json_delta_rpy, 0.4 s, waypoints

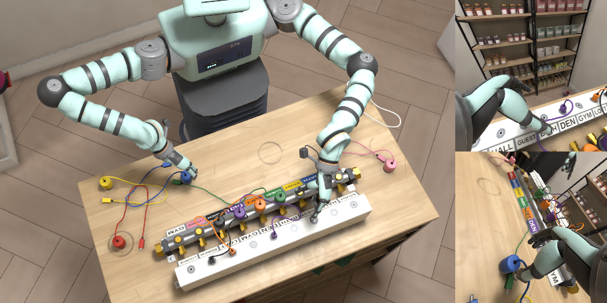R 367 -253 96, 0 0 -100, 83 56 0, 58, tips 12 4 105, 20 73 105, 5 74 105. L 651 25 229, 4 -64 -77, -100 -6 0, 52, tips 12 5 105, 13 -83 105, 6 -37 62. Base. Camera 970 -275 1572, -38 11 -92, 37 93 -4

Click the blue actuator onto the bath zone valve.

{"right": {"position": {"x": 0.8, "y": 0.3, "z": -53.1}, "rotation": {"roll": 0.0, "pitch": 0.1, "yaw": 0.4}, "grip": 0.56, "thumb": {"thumb_x": 0.1, "thumb_y": 5.3, "thumb_z": 0.0}, "index": {"index_x": 0.0, "index_y": -10.3, "index_z": 0.1}, "middle": {"middle_x": 0.0, "middle_y": -9.4, "middle_z": 0.0}}, "left": {"position": {"x": 0.4, "y": -0.1, "z": -0.2}, "thumb": {"thumb_x": 0.1, "thumb_y": 0.8, "thumb_z": -0.5}, "index": {"index_x": 0.2, "index_y": -0.7, "index_z": -0.3}, "middle": {"middle_x": 0.0, "middle_y": 0.0, "middle_z": 0.1}}, "base": {"forward": -0.1, "left": -0.1, "turn_left": 0.0}}
